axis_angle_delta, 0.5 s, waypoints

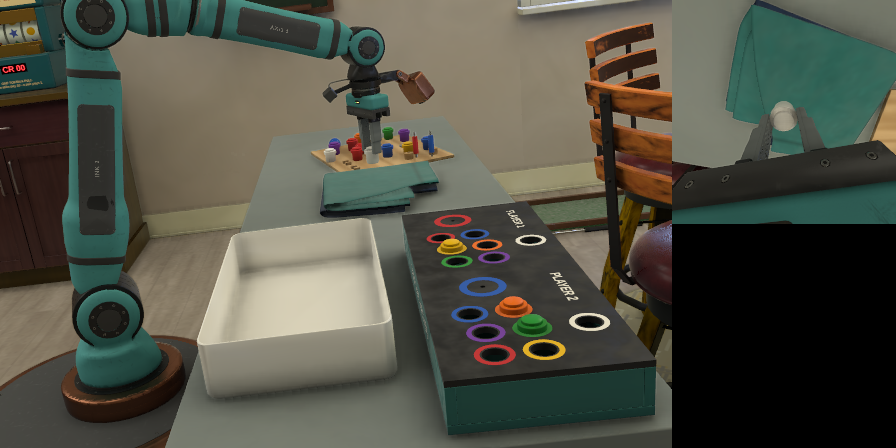R 685 117 867, -1 1 -100, -34 94 1, 33. Base. Camera 393 -1473 1238, 11 94 -32, 98 -16 -12

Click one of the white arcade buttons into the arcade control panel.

position: 2.2 -22.1 0.0; rotation: -0.89 -0.46 0.01 0.4; gripper: 0.0
base: 0.0 0.0 0.0
